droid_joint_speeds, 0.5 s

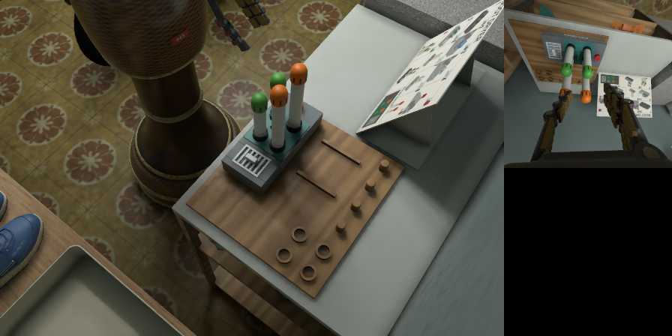R joints 7 -35 63 114 75 18 -100, 481 33 347, 55 24 -80, -41 91 0, 68. Torso joints 421. Camera 1053 -411 1067, -38 28 -88, 64 76 -3

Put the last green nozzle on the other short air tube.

[0.05, 0.00, -0.22, 0.16, -0.17, 0.05, 0.14, 0.16, 0.000]
